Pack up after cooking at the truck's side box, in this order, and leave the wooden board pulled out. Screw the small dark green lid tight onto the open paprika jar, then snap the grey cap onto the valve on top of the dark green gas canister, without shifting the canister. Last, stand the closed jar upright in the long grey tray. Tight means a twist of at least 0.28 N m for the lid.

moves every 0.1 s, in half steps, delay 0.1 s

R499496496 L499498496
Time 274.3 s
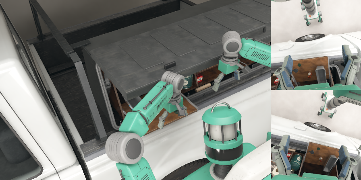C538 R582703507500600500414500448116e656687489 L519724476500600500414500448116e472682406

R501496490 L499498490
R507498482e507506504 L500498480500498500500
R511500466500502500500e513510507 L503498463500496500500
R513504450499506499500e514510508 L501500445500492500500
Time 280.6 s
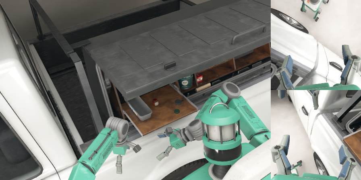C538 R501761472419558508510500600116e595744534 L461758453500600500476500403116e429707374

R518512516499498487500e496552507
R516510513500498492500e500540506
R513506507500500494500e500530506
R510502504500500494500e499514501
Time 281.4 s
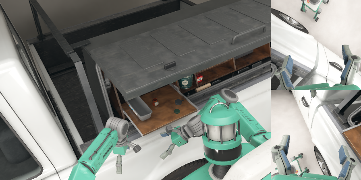C538 R504764475424565506508500600116e595753536 L461758453500600500476500403116e429707374

hold
L501498501
L494500508499502501500e489516514
L484504516e476532524
L473508521500502500500e466548528
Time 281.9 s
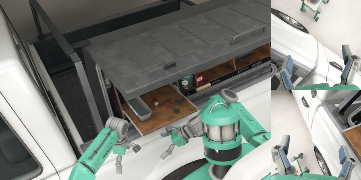C538 R505764475424564506508500600116e595753536 L460758454500600500475500403116e427710377

L466510523e465554527
L463514520e466558526
L465514516501498501500e472554523
L469510511e477546517
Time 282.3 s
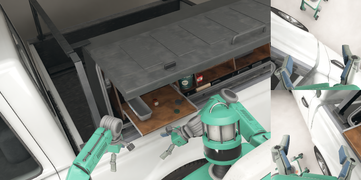C538 R504764475424565506508500600116e595753536 L452761459500600500475500403116e420721381

L480506506500498500500e486530511
Le494514506
hold
hold
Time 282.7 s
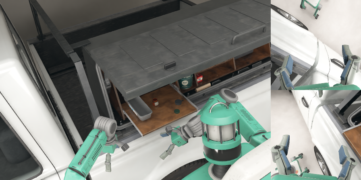C538 R504764475424565506508500600116e595753536 L448763460501600500476500403116e418725382

hold
hold
B502495496
B505484489
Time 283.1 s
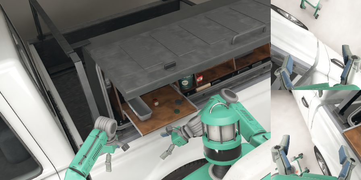C538 R504764475424564506508500600116e595753536 L448763460501600500476500403116e419725382

B508471480
B512458472
B515447465
B517440460
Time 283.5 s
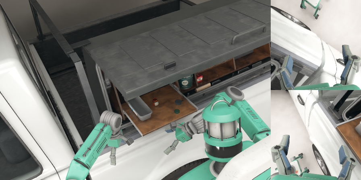C538 R516764488425565512515500599116e619753546 L459763476501600501470501405116e429723408

B517437457
B517438456
B516441458
B514448462
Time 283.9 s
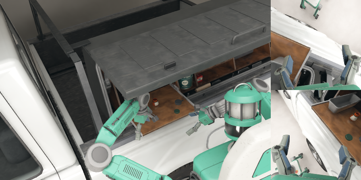C538 R550764514426564520527501596116e654753557 L491762510500600500458500409116e449724443

B512457468
B510468476
B506480485
hold
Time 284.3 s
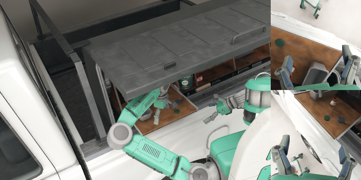C538 R569764527428564526534501594116e670753561 L511762527500600500451500413116e460725459

L486500492
hold
hold
hold
